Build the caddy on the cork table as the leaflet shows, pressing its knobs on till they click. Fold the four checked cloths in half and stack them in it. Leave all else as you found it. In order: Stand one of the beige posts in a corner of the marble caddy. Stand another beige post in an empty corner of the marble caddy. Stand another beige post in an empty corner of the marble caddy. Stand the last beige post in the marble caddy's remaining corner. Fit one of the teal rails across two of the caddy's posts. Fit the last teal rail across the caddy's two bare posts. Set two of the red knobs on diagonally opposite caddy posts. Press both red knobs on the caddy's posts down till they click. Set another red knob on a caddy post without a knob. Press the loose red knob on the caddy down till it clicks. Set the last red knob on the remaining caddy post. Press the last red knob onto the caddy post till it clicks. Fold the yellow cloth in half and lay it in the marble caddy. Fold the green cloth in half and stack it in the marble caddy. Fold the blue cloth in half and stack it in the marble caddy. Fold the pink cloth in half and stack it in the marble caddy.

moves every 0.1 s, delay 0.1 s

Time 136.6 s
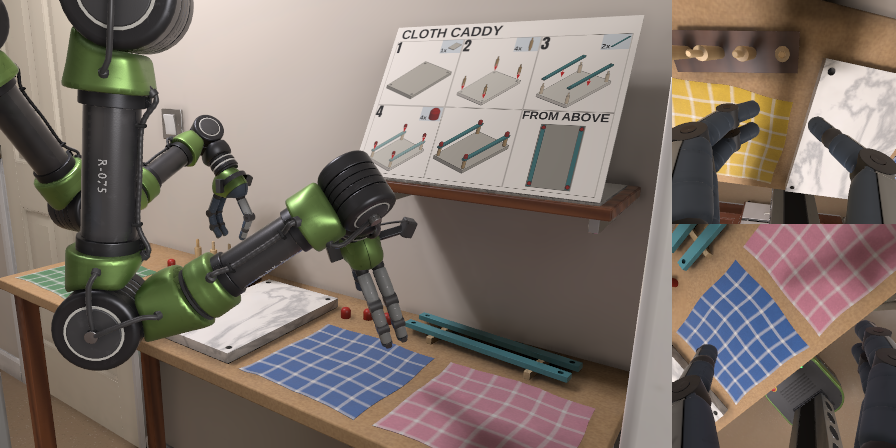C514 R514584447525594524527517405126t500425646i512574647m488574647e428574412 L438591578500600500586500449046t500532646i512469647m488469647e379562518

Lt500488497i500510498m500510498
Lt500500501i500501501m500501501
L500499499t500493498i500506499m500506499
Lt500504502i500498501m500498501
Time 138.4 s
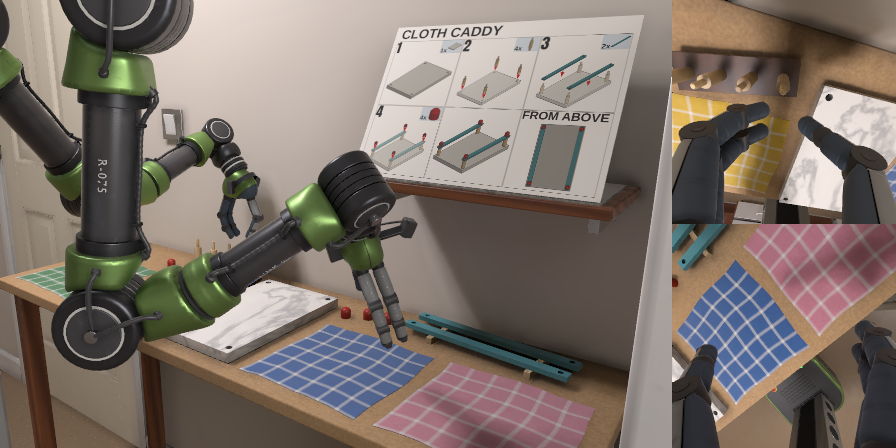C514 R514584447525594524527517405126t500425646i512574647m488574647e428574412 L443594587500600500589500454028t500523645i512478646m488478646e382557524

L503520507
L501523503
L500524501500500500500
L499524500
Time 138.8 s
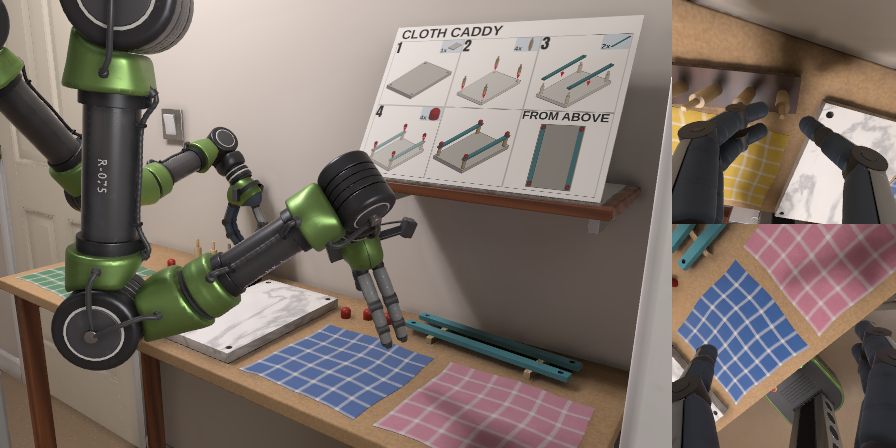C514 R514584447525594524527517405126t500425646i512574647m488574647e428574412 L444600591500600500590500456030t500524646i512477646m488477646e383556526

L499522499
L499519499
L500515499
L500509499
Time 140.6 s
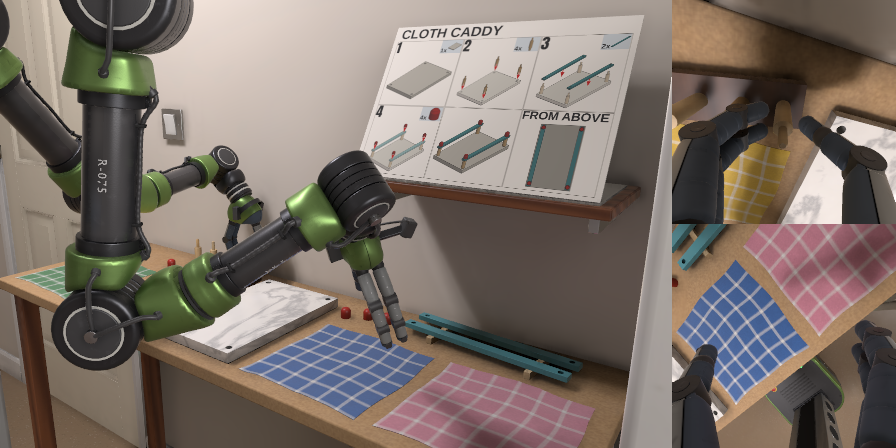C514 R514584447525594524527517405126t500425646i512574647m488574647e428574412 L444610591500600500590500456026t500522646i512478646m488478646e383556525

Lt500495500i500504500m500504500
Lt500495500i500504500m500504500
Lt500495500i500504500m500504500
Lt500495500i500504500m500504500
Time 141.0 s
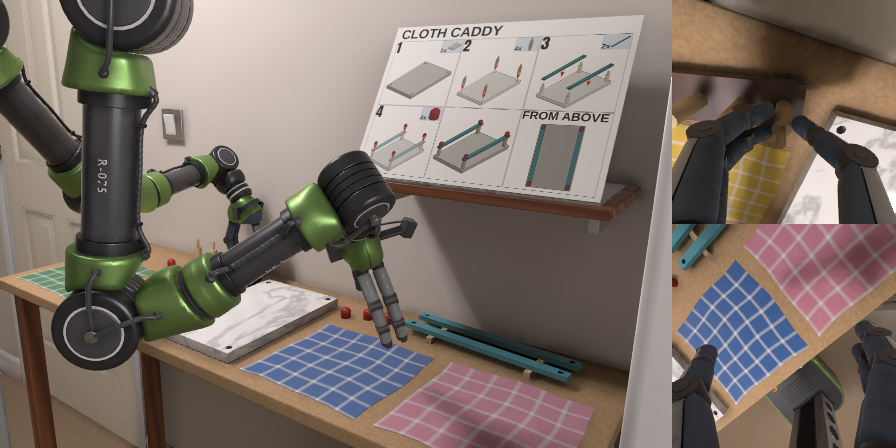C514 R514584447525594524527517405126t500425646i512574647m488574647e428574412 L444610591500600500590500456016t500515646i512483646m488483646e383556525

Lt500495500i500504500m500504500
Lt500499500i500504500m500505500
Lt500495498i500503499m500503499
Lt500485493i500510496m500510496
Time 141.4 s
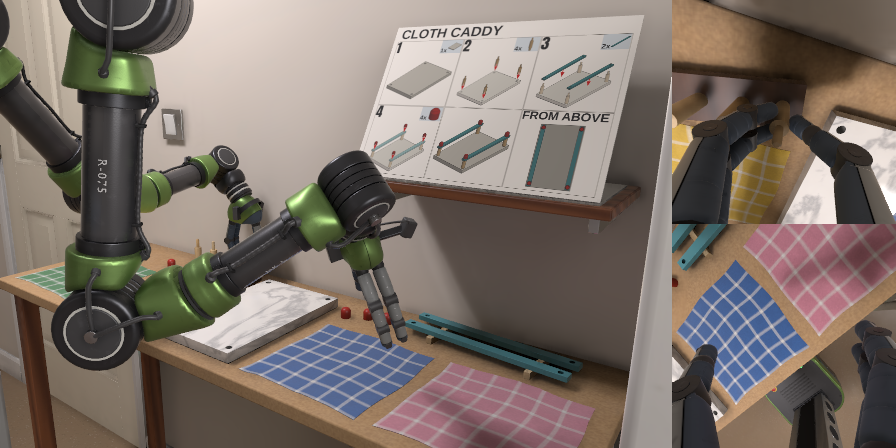C514 R514584447525594524527517405126t500425646i512574647m488574647e428574412 L444610591500600500590500456010t500513646i512486647m488486647e383556525

Lt500476487i500516493m500516493
Lt500475485i500518491m500520490
Lt500476486i500519491m500521490
Lt500478488i500518492
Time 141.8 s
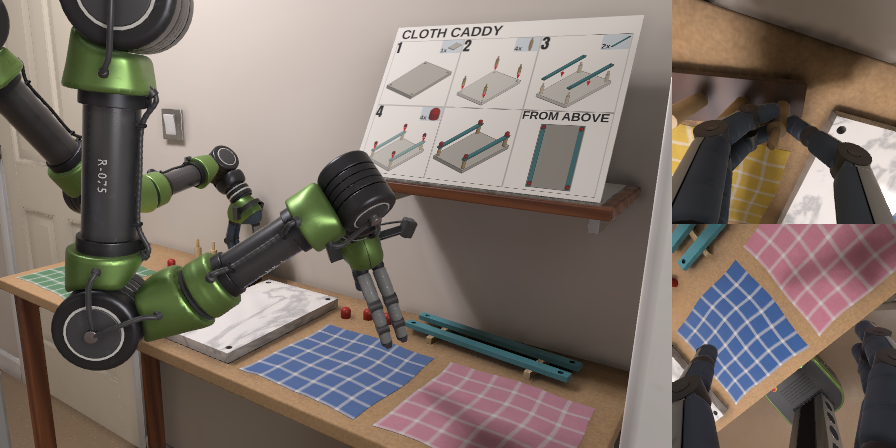C514 R514584447525594524527517405126t500425646i512574647m488574647e428574412 L444610591500600500590500456005t500509644i512488646m488486646e383556525

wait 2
L500497500
L500493500
L500489499
L499486499
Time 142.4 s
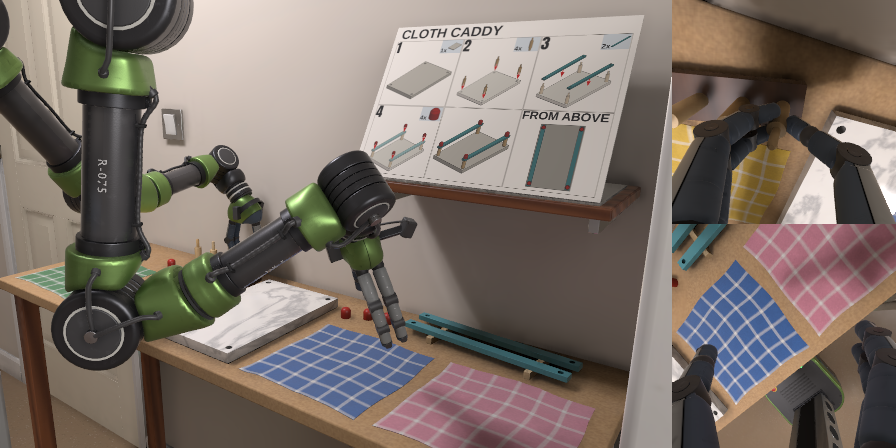C514 R514584447525594524527517405126t500425646i512574647m488574647e428574412 L444609591500600500590500456005t500509644i512488646m488486646e383556525

L499485499
L499484499
L500483499
L500484499
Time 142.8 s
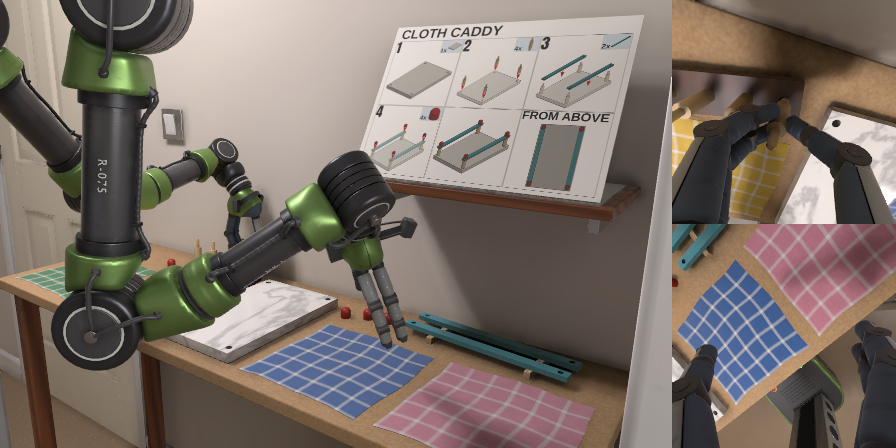C514 R514584447525594524527517405126t500425646i512574647m488574647e428574412 L444605591500600500590500456005t500509644i512488646m488486646e383556526

L500486499
L499489499
Lm500522489
hold
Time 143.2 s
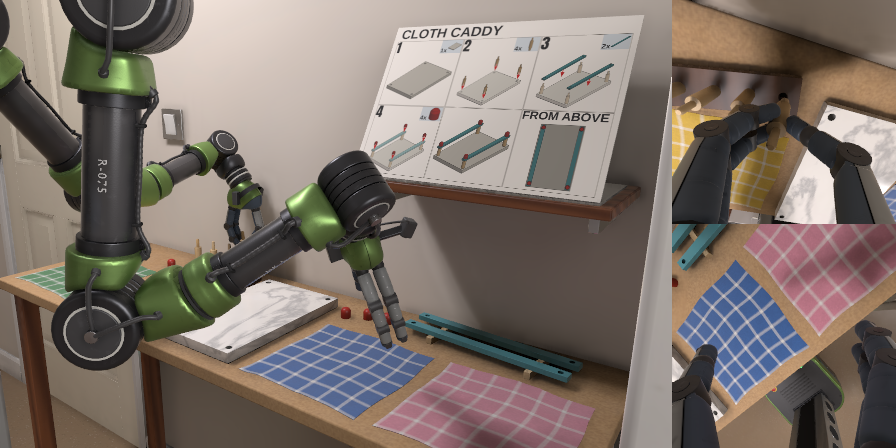C514 R514584447525594524527517405126t500425646i512574647m488574647e428574412 L444600591500600500590500456005t500509644i512488646m488486646e383556526

hold
hold
L504497493
L509496487
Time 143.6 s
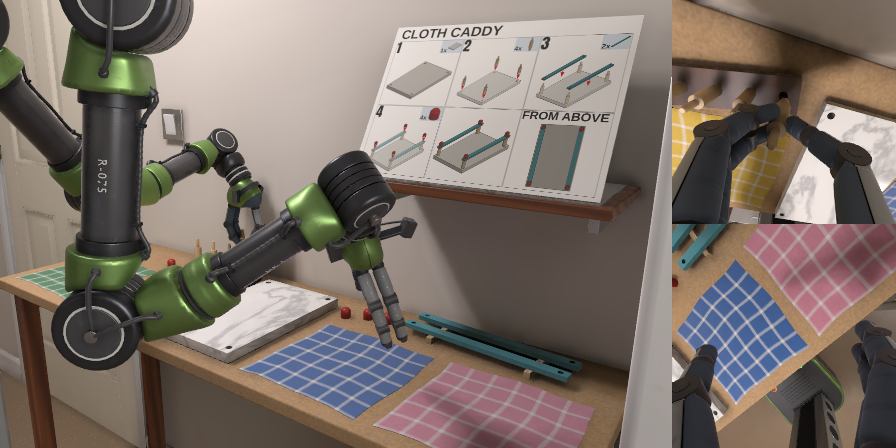C514 R514584447525594524527517405126t500425646i512574647m488574647e428574412 L444599591500600500590500456005t500509644i512488646m488486646e383556526

L516496479
L522497475500501501500
L528498471501501502500
L533498470501502503500
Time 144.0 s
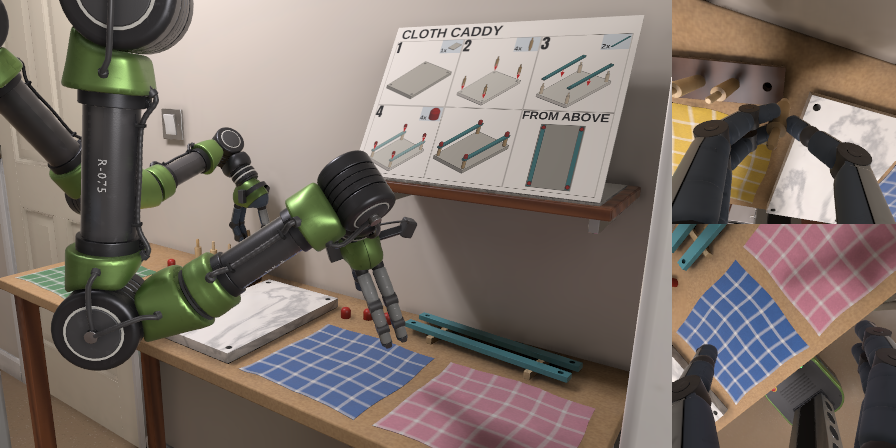C514 R514584447525594524527517405126t500425646i512574647m488574647e428574412 L450598585499600500589501455005t500509644i512488646m488486646e384557523

L536499470501502503500
L537499471501503503500
L537500471501502503500t500479489m500523489
L537500471500502503500
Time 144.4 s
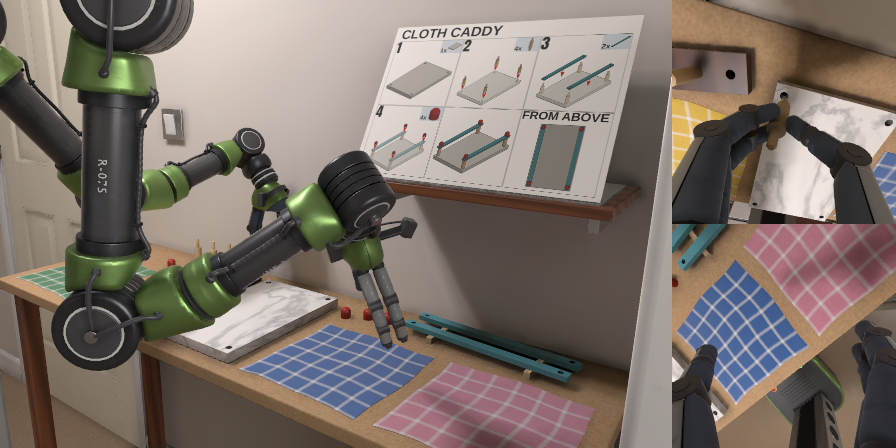C514 R514584447525594524527517405126t500425646i512574647m488574647e428574412 L462598575496600502588505453005t500509644i512488646m488486646e390556520

L537499471500502503500
L537499471501502503500
L537500470501503503500
L538500471501502503500
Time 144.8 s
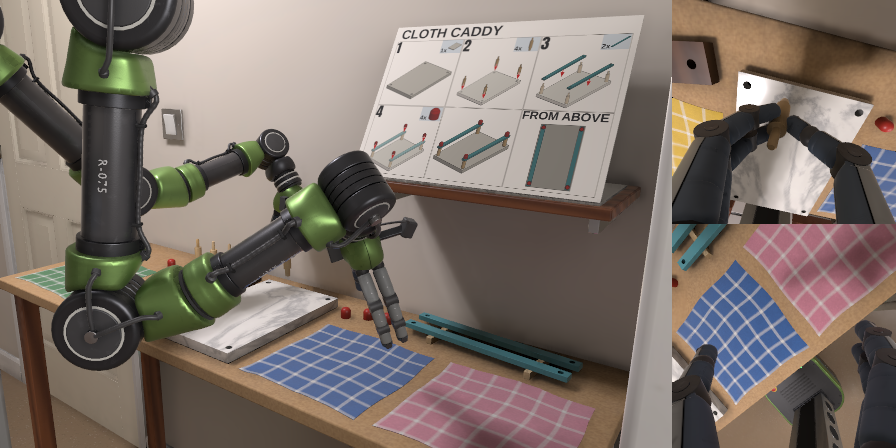C514 R514584447525594524526517405126t500425646i512574647m488574647e428574412 L474599566492600502587508451005t500509644i512488646m488486646e398553517

L537501471501502503500
L537502472501502502500
L534504473
L532505475
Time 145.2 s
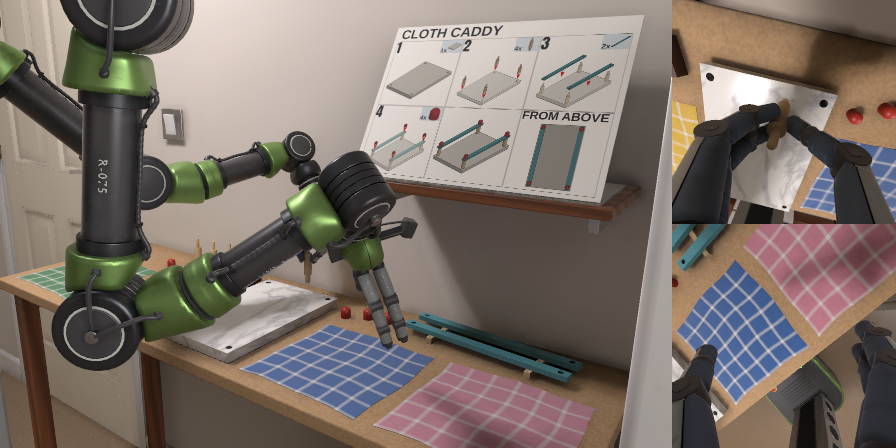C514 R514584447525594524526517405126t500425646i512574647m488574647e428574412 L487599556488599504585512449005t500509644i512488646m488486646e406549515

L527505478
L521505482
L512502489
hold
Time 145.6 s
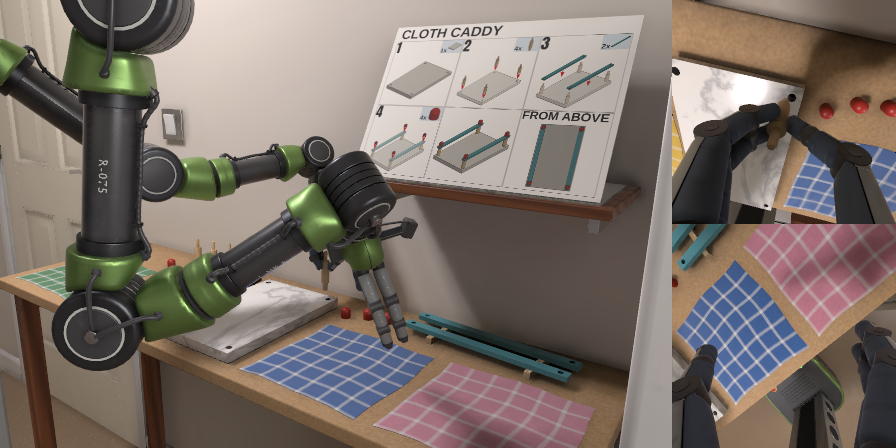C514 R514585447525594524526517405126t500425646i512574647m488574647e428574412 L496601549488599504585512449005t500509644i512488646m488486646e412544513

R498499500
L499499500
hold
hold
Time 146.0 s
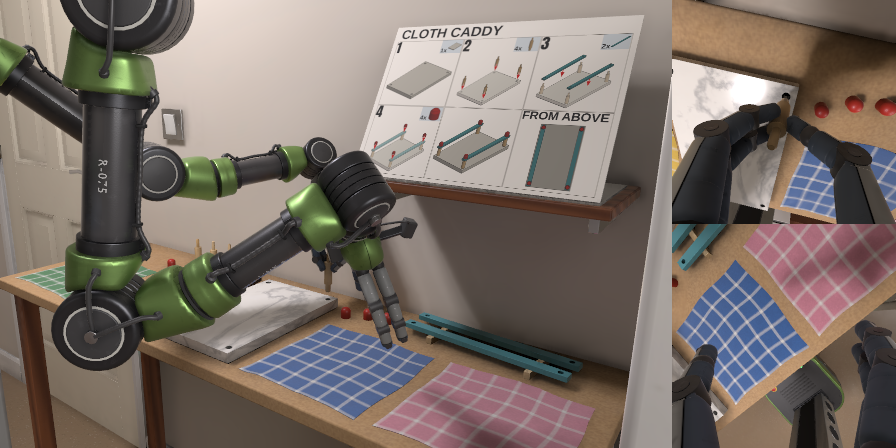C514 R514584447525594524526517405126t500425646i512574647m488574647e428574412 L497602549488599504585512449005t500509644i512488646m488486646e413544512

L499502500
L499506500
L499508500t500480490m500523488
L499509500
L499508500
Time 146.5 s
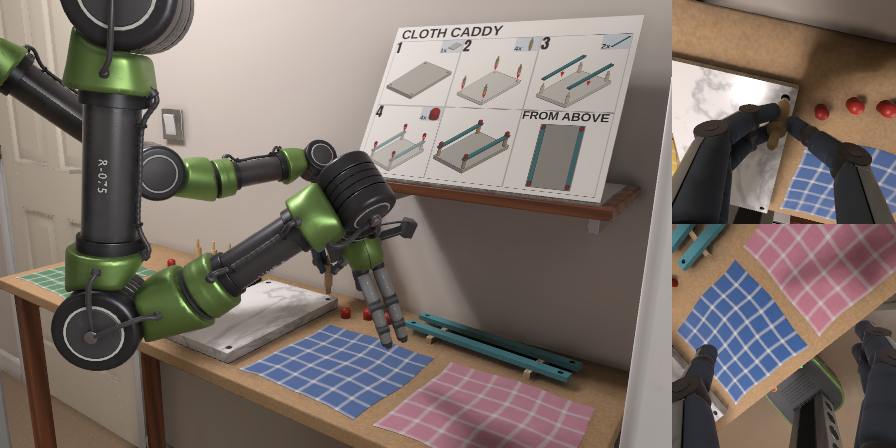C514 R514584447524594524526517405126t500425646i512574647m488574647e428574412 L497603549488599504585512449005t500509644i512488645m488486646e413544512

L499507500
L499506500
L498505500
L498505499
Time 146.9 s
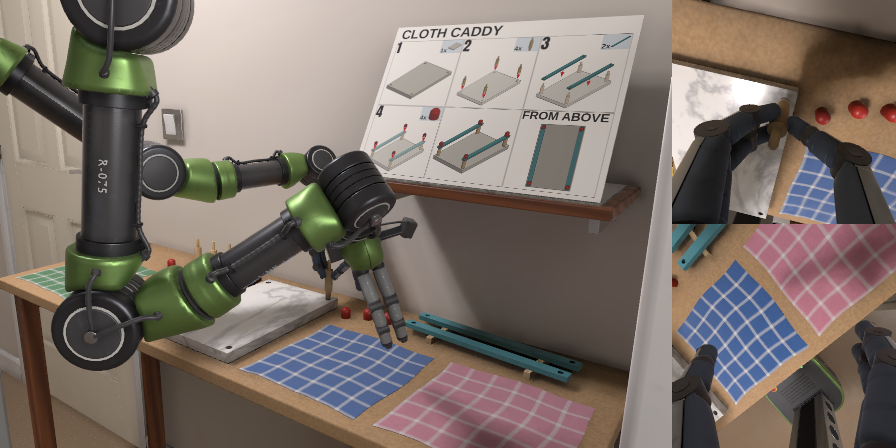C514 R514584447524594524526517405126t500425646i512574647m488574647e428574412 L497606549488599504585512449005t500510644i512489645m488486646e414543513

L498505499
L499505499
L499505500
L499503500
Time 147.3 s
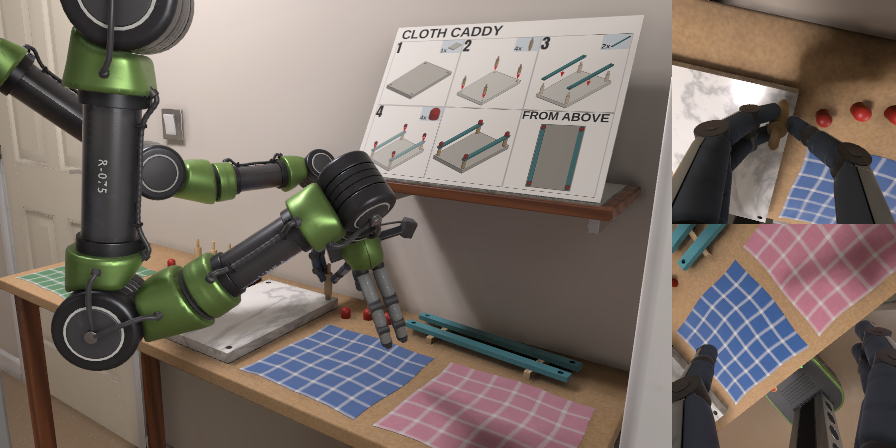C514 R514584447524594524526517405126t500425646i512574647m488574647e428574412 L497608549488599504585512449005t500510644i512489645m488486646e414543512

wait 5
L498499500
hold
hold
L498500500
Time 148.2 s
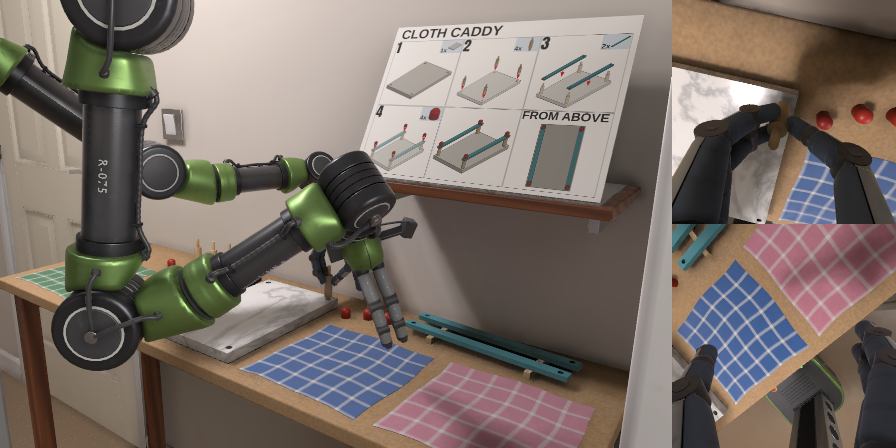C514 R514584447524594524527517405126t500425646i512574647m488574647e428574412 L497609549488599504585512449005t500510644i512489645m488486646e414543513

L497501500
L497502500
L498503500
L498504500
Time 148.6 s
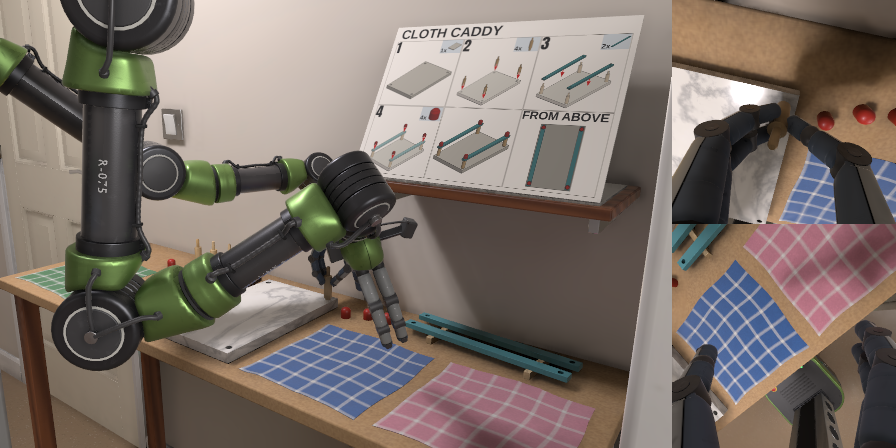C514 R514584447524594524526517405126t500425646i512574647m488574647e428574412 L497610549488599504585512449005t500510644i512489645m488486646e413544513

L498504500
L498503500
L499503500
L499504500
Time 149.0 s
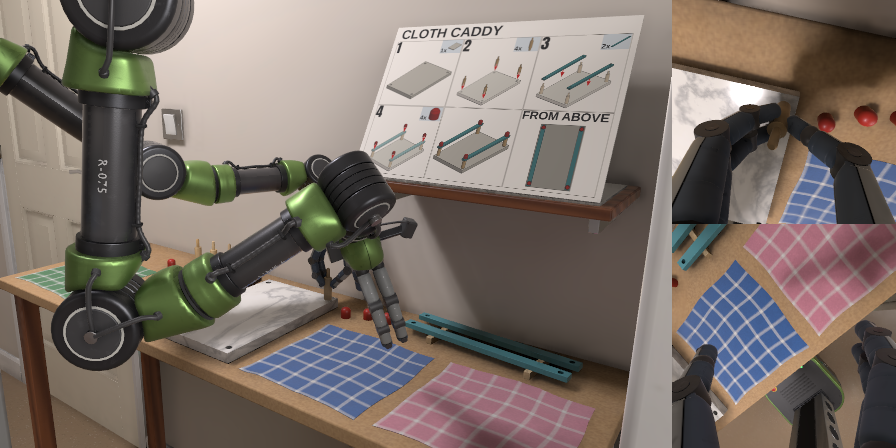C514 R514584447525594524526517405126t500425646i512574647m488574647e428574412 L497611549488599504585512449005t500510644i512489645m488486646e414543513

hold
L498504500
hold
hold
L498503500
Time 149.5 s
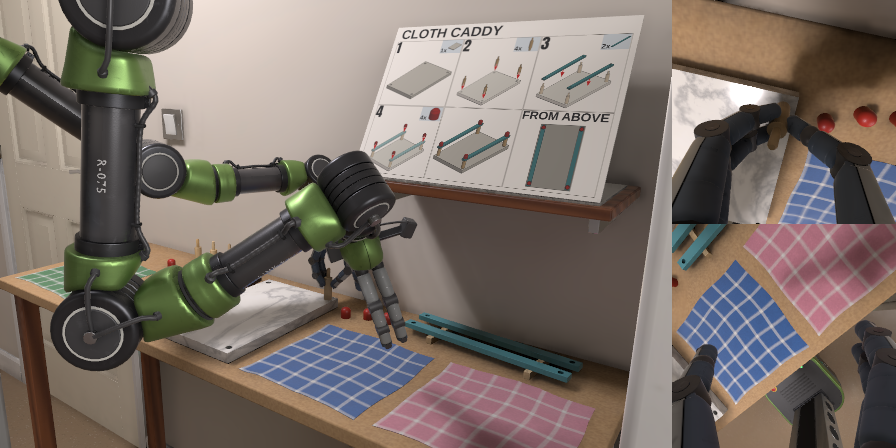C514 R514584447525594524527517405126t500425646i512574647m488574647e428574412 L497611549488599504585512449005t500510644i512489645m488486646e414543513

L498501500
L498500500
L498499500
L498498500
L498497500
hold
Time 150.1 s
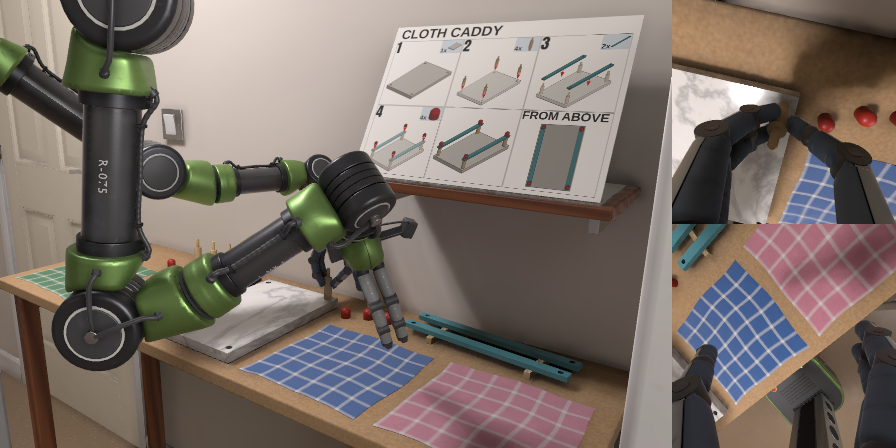C514 R514585447524594524526517405126t500425646i512574647m488574647e428574412 L497611549488599504585512449005t500510644i512489645m488486646e414543513

hold
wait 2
L498500499
L498502499m500524488
L498504499
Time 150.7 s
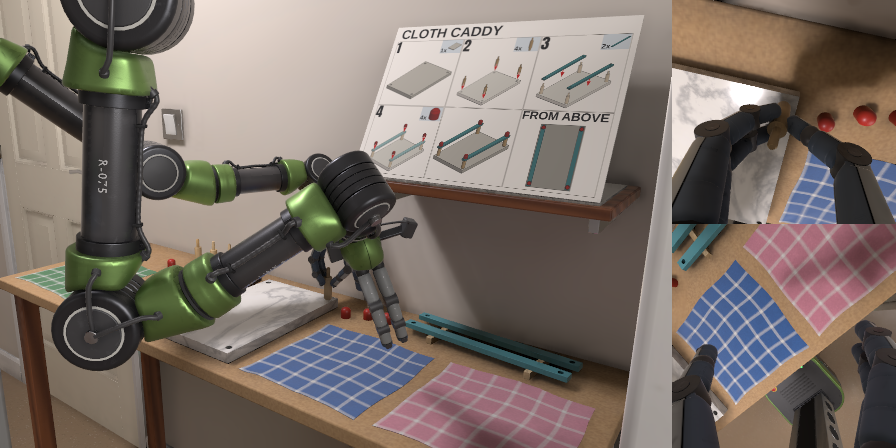C514 R514584447524594524526517405126t500425646i512574647m488574647e428574412 L497610549488599504585512449005t500510644i512489645m488486646e414543513

L498505499
L498506499
L498507500
L498508500
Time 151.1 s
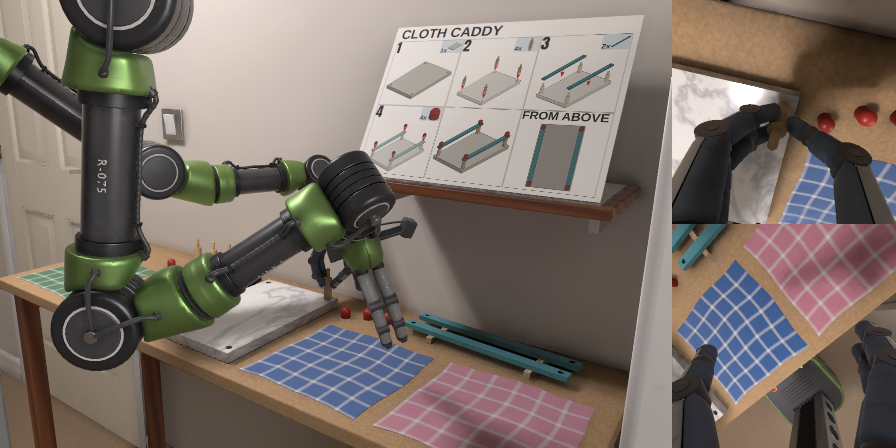C514 R514584447525594524526517405126t500425646i512574647m488574647e428574412 L497611549489599504585512449005t500510644i512489645m488486646e414543513

L498509500
L498510500t500481491i500517492
hold
L497510500t500477487m500520492
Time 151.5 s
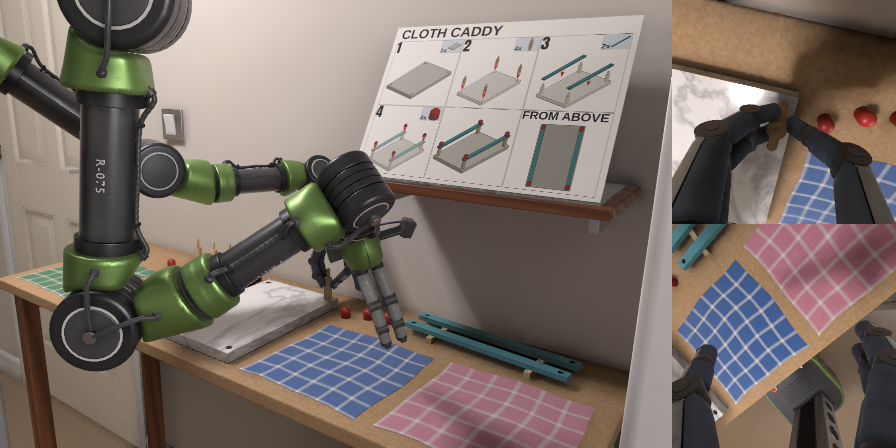C514 R513584447525594524527517405126t500425646i512574647m488574647e428574412 L497611549489599504585512449005t500509644i512489645m488486646e414543513

hold
hold
L497507499
L497504499
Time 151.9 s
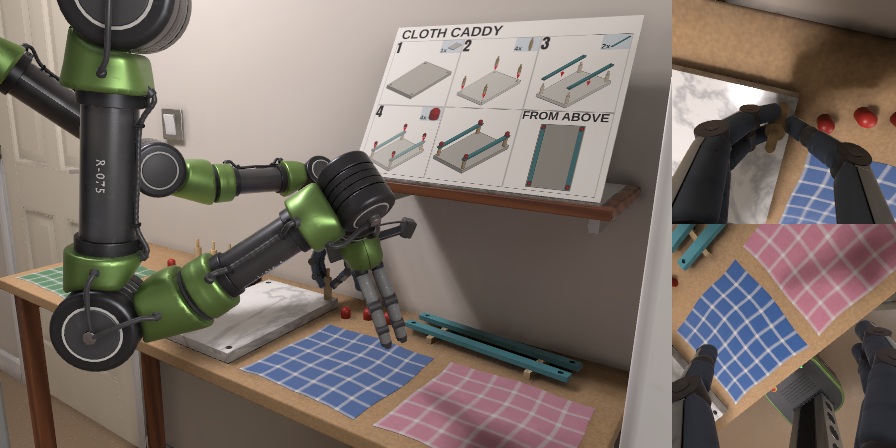C514 R513584447525594524527517405126t500425646i512574647m488574647e428574412 L497611549489599504585512449004t500508643i512489645m488485646e414542513

L497501499
L497499500
L497497500
L497496499
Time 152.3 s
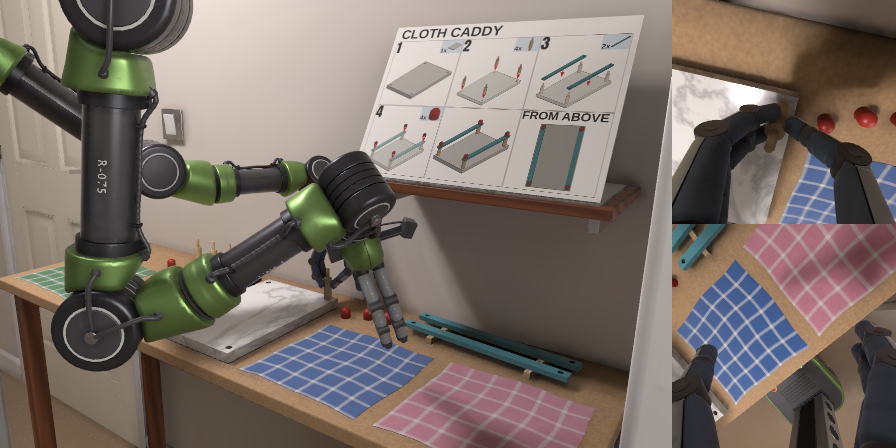C514 R514585447524594524527517405126t500425646i512574647m488574647e428574412 L497611549488599504585512449004t500508643i512489645m488485646e414543513

hold
Lt500483492i500513495m500518493
Lt500485494i500511496m500516494
Lt500485493
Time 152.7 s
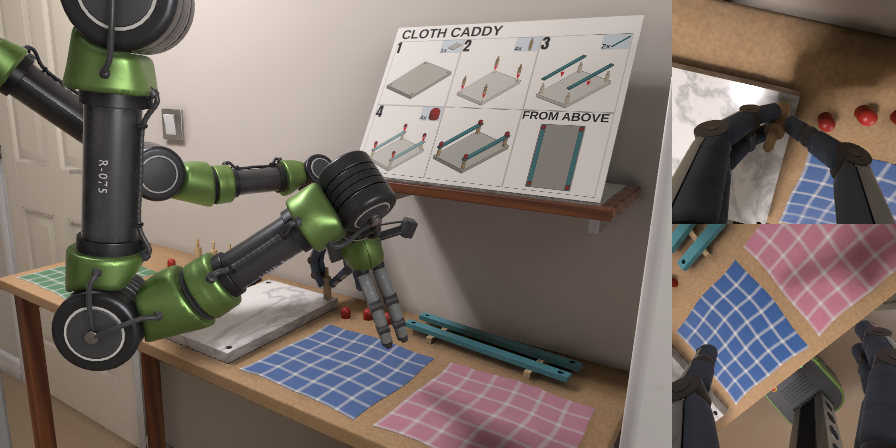C514 R514584447524594524526517405126t500425646i512574647m488574647e428574412 L496610549488599504585512449005t500508643i512489645m488484647e413544512

L499499500i500512495
hold
hold
L499501500
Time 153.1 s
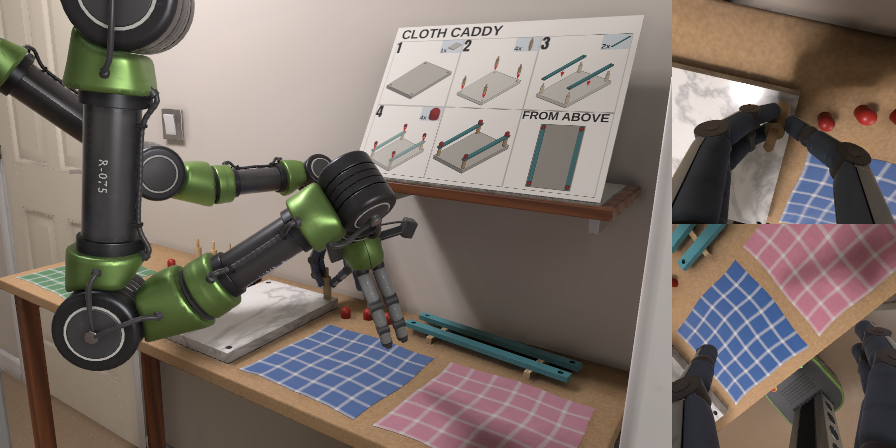C514 R514584447524594524526517405126t500425646i512574647m488574647e428574412 L497610549488599504585512449005t500508644i512488646m488484647e413544512

L499502500
L499503500
L499502500
Lt500484492i500513494m500517493
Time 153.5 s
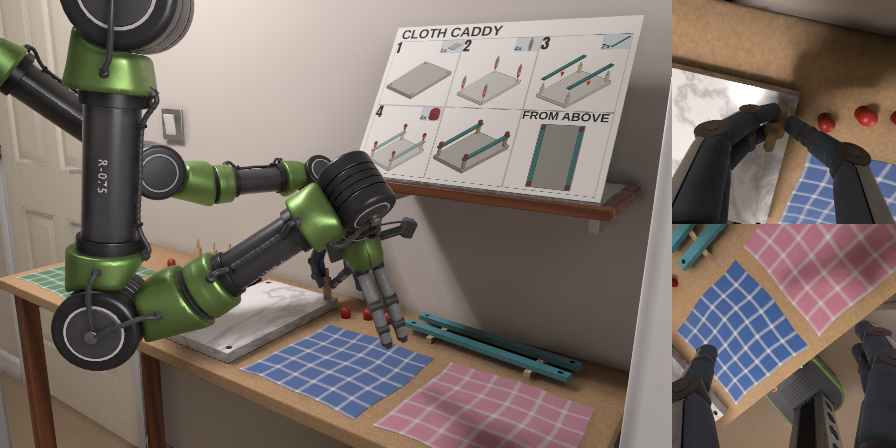C514 R514584447525594524526517405126t500425646i512574647m488574647e428574412 L497611549488599504585512449005t500508644i512488646m488484647e414543513

Lt500482490i500515493m500519492
Lt500479489i500517493m500521491
Lt500478488i500517492m500522490
hold
Lt500484491i500513494m500517493
Lt500494497i500505498m500506498
Lt500501500i500499500m500499500
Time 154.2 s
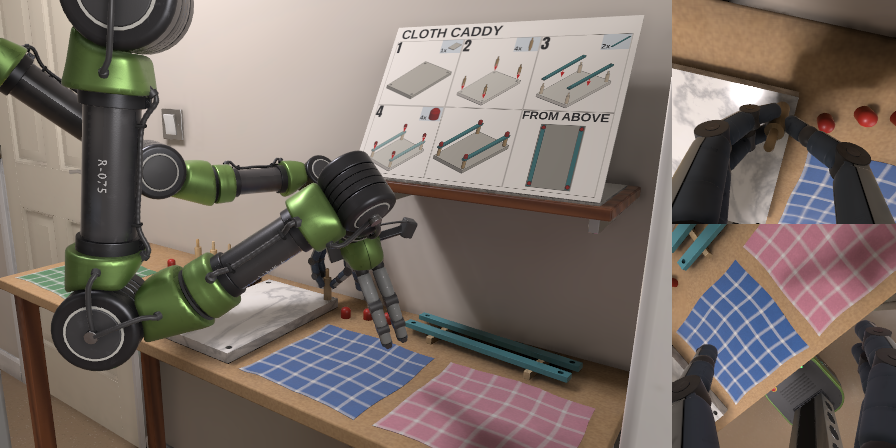C514 R514584447524594524527517405126t500425646i512574647m488574647e428574412 L497611549488599504585512449005t500508643i512489645m488484647e414543513

Lt500502500i500498500m500498500
Lt500503500i500497500m500497500
Lt500504500i500495500m500497500
Lt500512501i500489501m500492500
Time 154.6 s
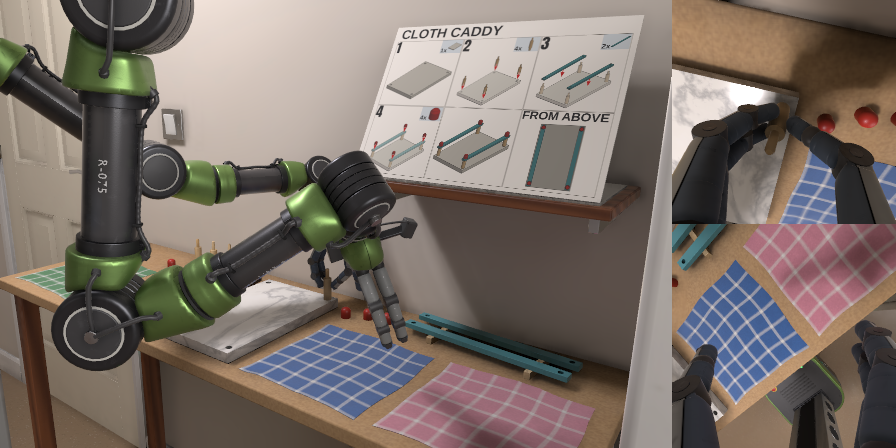C514 R514584447524594524527517405126t500425646i512574647m488574647e428574412 L497611549488599504585512449010t500511644i512487646m488481647e414543513

Lt500512502m500493500
Lt500509501i500494500m500498499
Li500498500
Lm500502500
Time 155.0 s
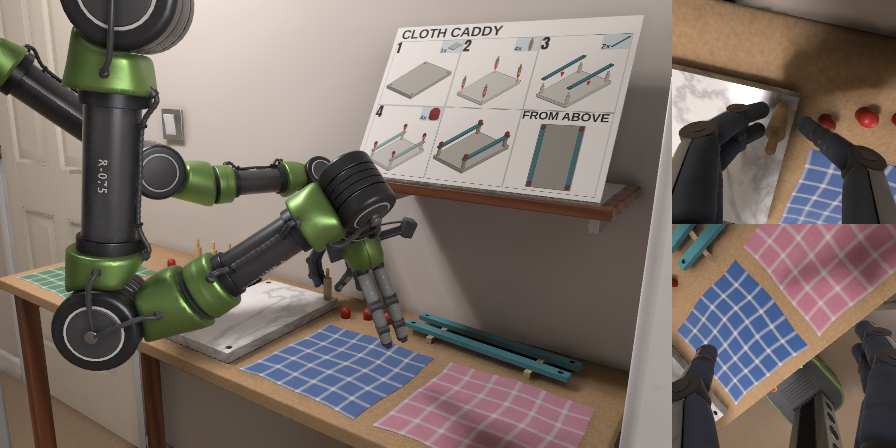C514 R514584447525594524527517405126t500425646i512574647m488574647e428574412 L497612549488599504585512449030t500522645i512477646m488475647e414543513

hold
hold
L499492500
L498485500
L498477500
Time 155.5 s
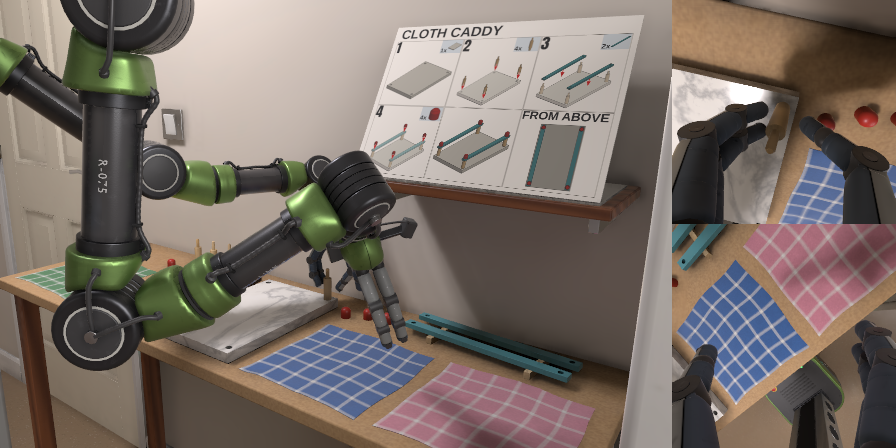C514 R514584447524594524526517405126t500425646i512574647m488574647e428574412 L497610549488599504585512449030t500524645i512477646m488477647e414543513

L497472500
L496466502
L492464504
L480471513499499500500
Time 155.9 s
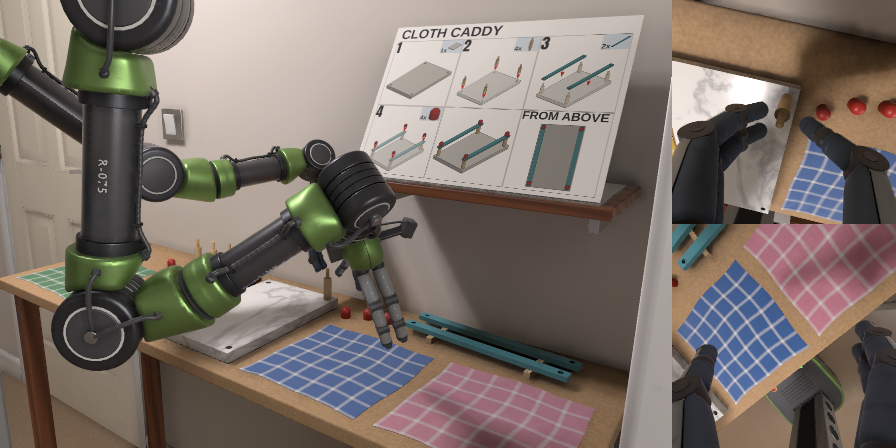C514 R514584447524594524526517405126t500425646i512574647m488574647e428574412 L496601549489599504585512449030t500524645i512477646m488477647e413544512

L466481523499499499500
L455491533499498498500
L448496538499498497500
L446498539499498497500
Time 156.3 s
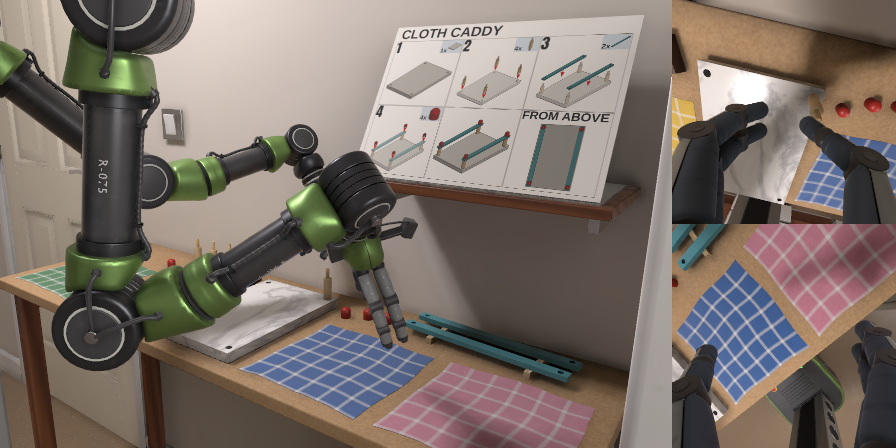C514 R514584447524594524527517405126t500425646i512574647m488574647e428574412 L486595557490599503586510450030t500524645i512477646m488477647e407548514

L445499540500498497500
L445499539500498497500
L445500539500498498500
L445500539499498498500
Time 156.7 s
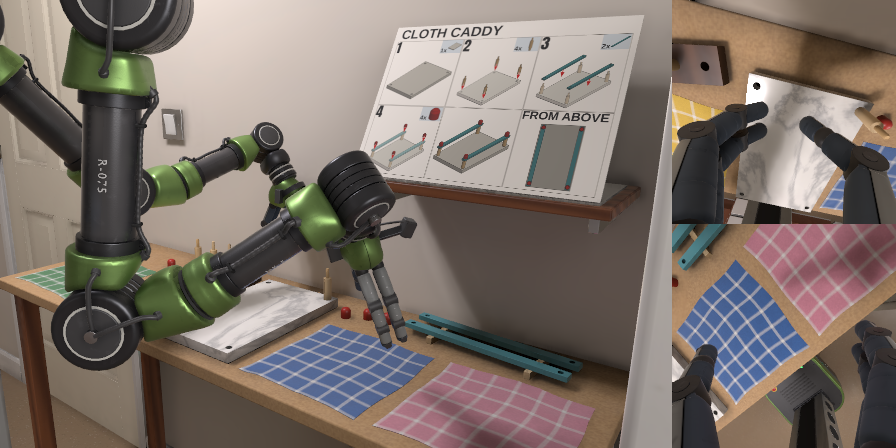C514 R514584447524594524527517405126t500425646i512574647m488574647e428574412 L468595570494600502587506452030t500524645i512477646m488477647e396554518

L445500540499498498500
L445499540499498497500
L446499540499498497500
L448499537
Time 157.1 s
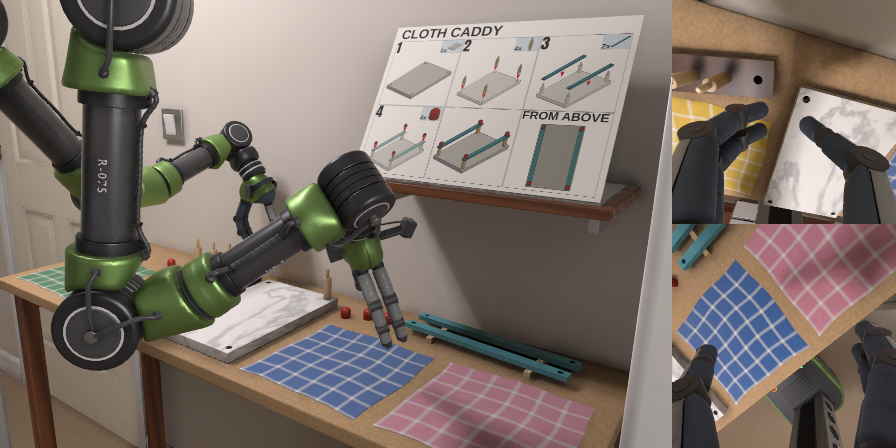C514 R514584447525594524527517405126t500425646i512574647m488574647e428574412 L450595584497600501589503454030t500524645i512477646m488477647e387556522

L453501534500498498500
L463508526
L474517518500499499500
L486524509
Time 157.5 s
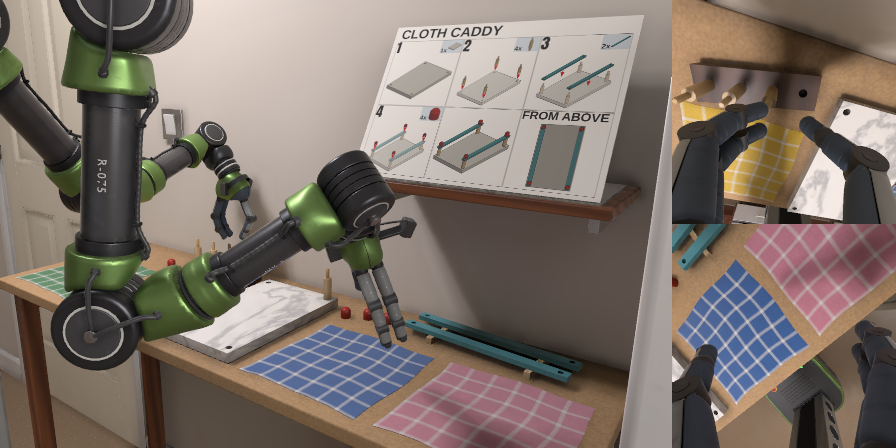C514 R513584447525594524527517405126t500425646i512574647m488574647e428574412 L436596595500600500590500456030t500524645i512477646m488477647e380556527

L494526504
L498524501
L499521499
L499518499
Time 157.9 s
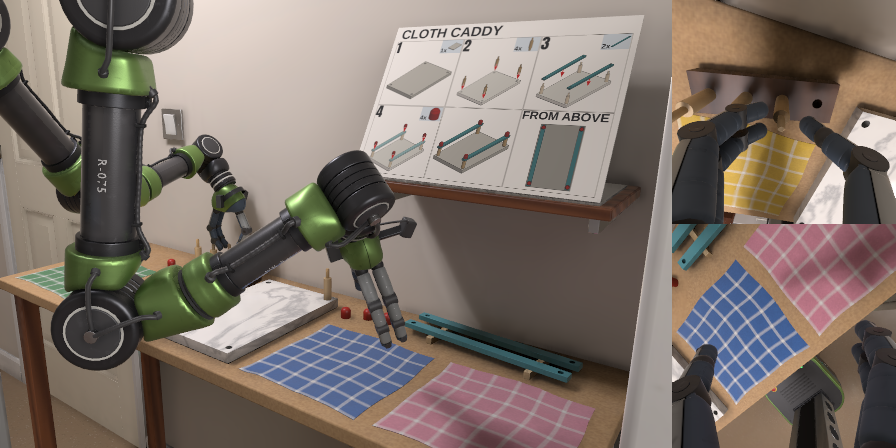C514 R513584447525594524527517405126t500425646i512574647m488574647e428574412 L433605597500600500590500456030t500524645i512477646m488477647e378556528

L499515499
L499510499
hold
hold
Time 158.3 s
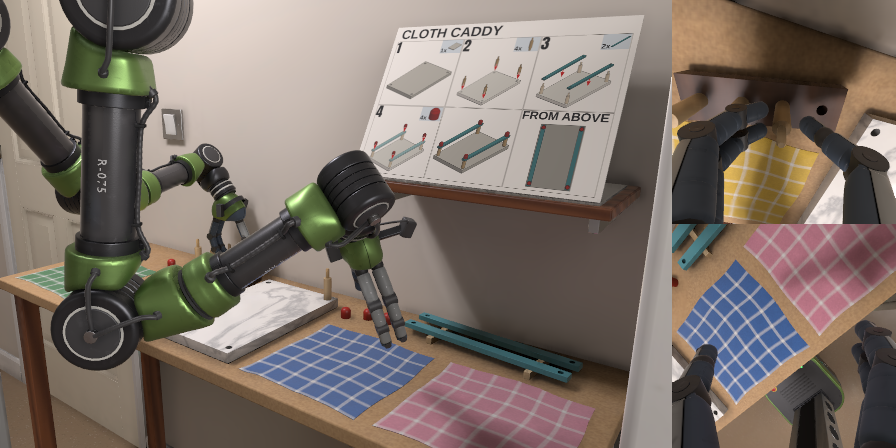C514 R513584447525594524527517405126t500425646i512574647m488574647e428574412 L433610597500600500590500456030t500524645i512477646m488477647e378556527

hold
L500499499
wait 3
L501499499
hold
hold
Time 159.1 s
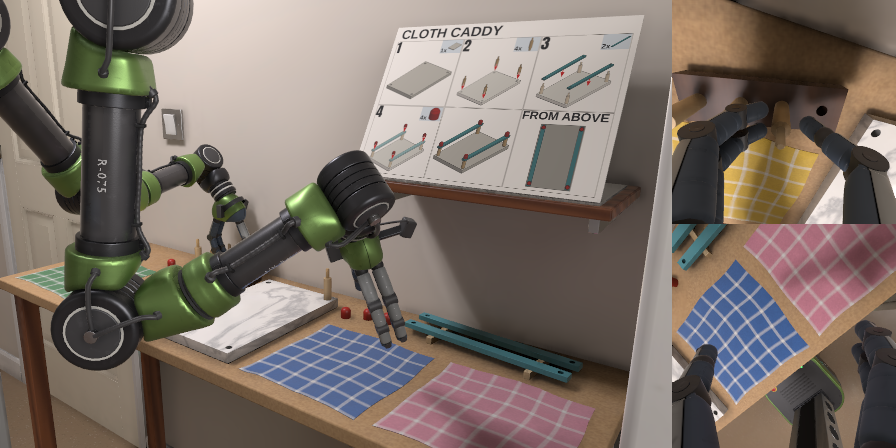C514 R513584447525594524527517405126t500425646i512574647m488574647e428574412 L434610597500600500590500456030t500524645i512477646m488477647e378556527

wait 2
Lt500496501i500504501m500506500
hold
Lt500496500i500505500m500506500
Lt500494500i500506500m500506500
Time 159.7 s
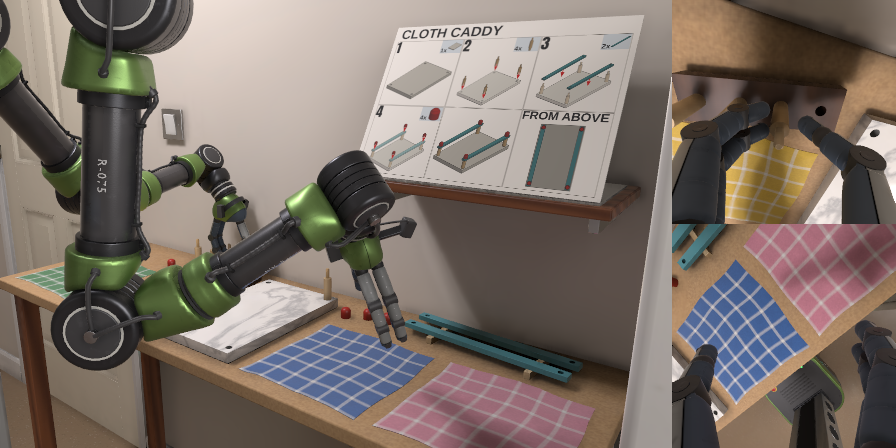C514 R513584447525594524527517405126t500425646i512574647m488574647e428574412 L434610597500600500590500456025t500521646i512479647m488480647e378556527

Lt500494500i500506500m500506500
Lt500495500i500505500m500506500
Lt500494500i500506500m500506500
Lt500494500i500506500m500506500
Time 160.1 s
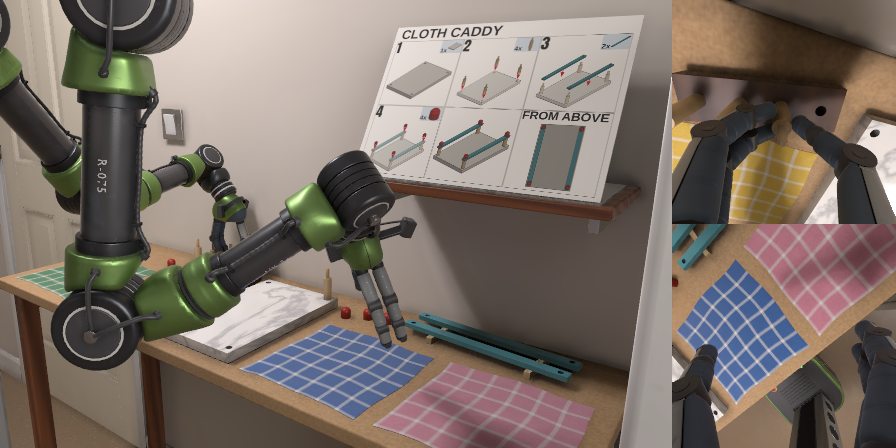C514 R513584447525594524527517405126t500425646i512574647m488574647e428574412 L434610597500600500590500456013t500515646i512485647m488486647e378556527

Lt500498499i500502499m500502499
Lt500490495i500508496m500509496
Lt500480489i500515492m500516492
Lt500474485i500520490m500521489
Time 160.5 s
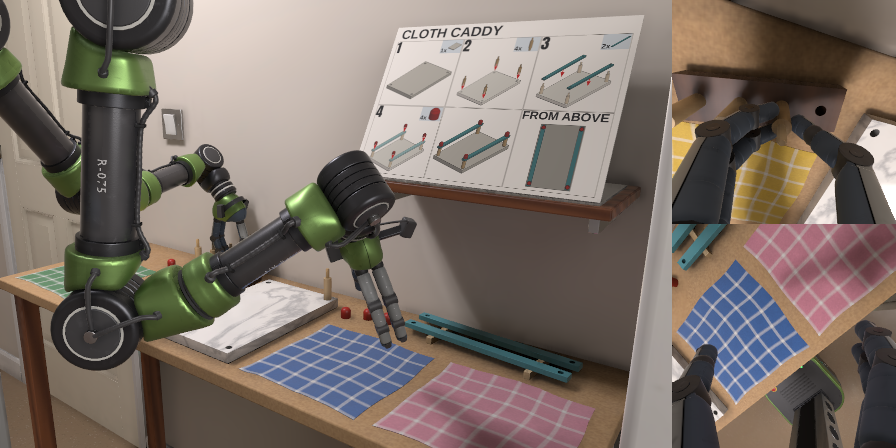C514 R513584447525594524527517405126t500425646i512574647m488574647e428574412 L434610596500600500590500456009t500514646i512487647m488488647e378556527

Lm500520490
Lt500477487i500521490
hold
Lt500478488
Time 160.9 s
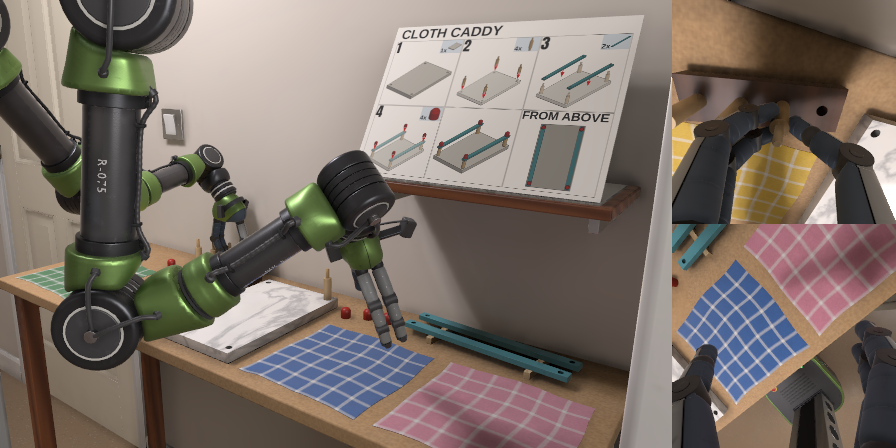C514 R513584447525594524527517405126t500425646i512574647m488574647e428574412 L434610597500600500590500456005t500511644i512487646m488490646e378556527

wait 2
L500492499
L500485499
L500477499
L501473497
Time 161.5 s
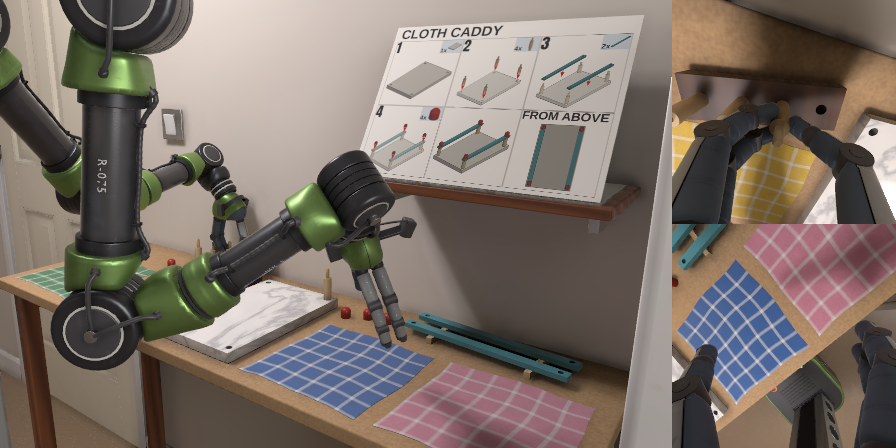C514 R513584447525594524527517405126t500425646i512574647m488574647e428574412 L434608597500600500590500456005t500511644i512487646m488490646e378556527

L508475492
L517480484501501500500
L529488475502502501500
L538494468
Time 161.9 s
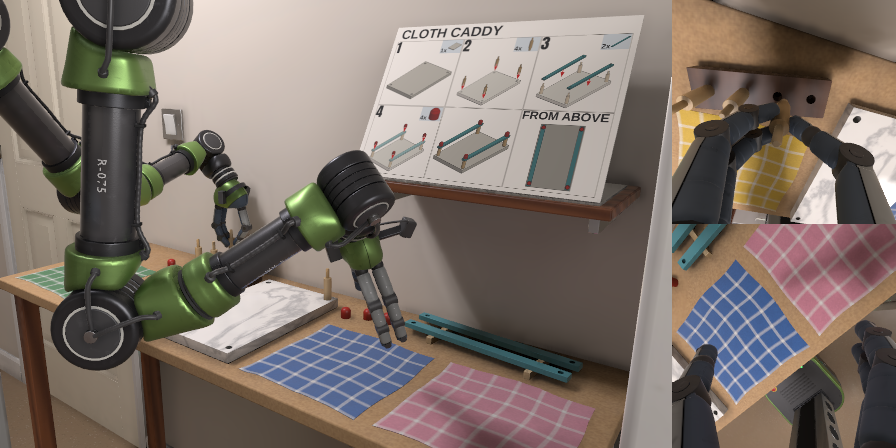C514 R513584447525594524527517405126t500425646i512574647m488574647e428574412 L436600595500600501590500455005t500511644i512487646m488491646e379556527

L542498465502502501500
L542500466502502501500
L537500469502502501500
L532501473
